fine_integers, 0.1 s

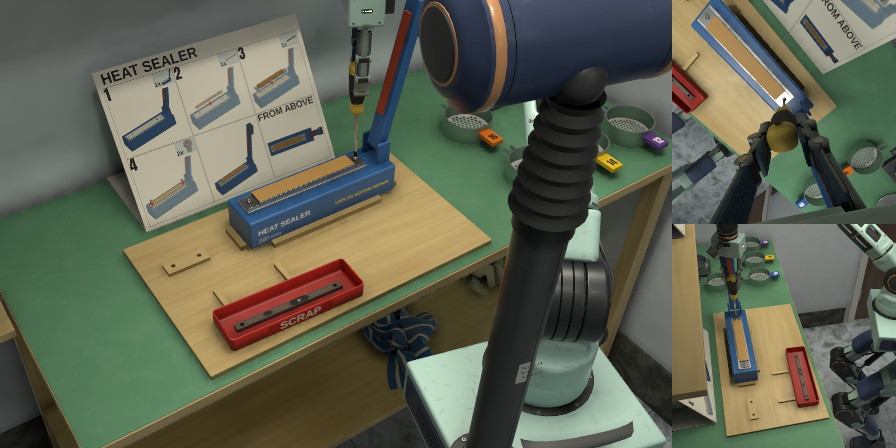R 622 47 1021, 0 0 -100, 98 -21 0, 31. Camera -561 508 1806, 70 -25 -66, -32 -95 2
62167,4726,102056,24435,19711,-50,3089

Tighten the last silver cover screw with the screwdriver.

62159,4926,101656,28709,12721,-57,0
